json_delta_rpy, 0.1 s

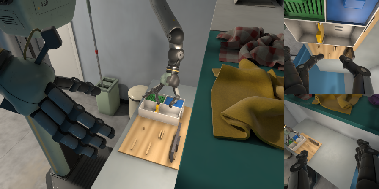R 497 -393 492, 68 36 -64, 52 -85 8, 126, tips 0 -75 145, 23 74 147, 0 74 147, -23 74 147. L 539 100 127, -5 -49 -87, 100 -6 -3, 42, tips 0 30 145, 23 -102 129, 0 -29 147, -23 -102 130. Base. Camera 657 -608 726, -25 75 -61, 95 31 0

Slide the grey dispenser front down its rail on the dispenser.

{"left": {"position": {"x": 12.3, "y": -19.6, "z": 0.7}, "rotation": {"roll": -0.6, "pitch": 0.1, "yaw": -0.1}}}
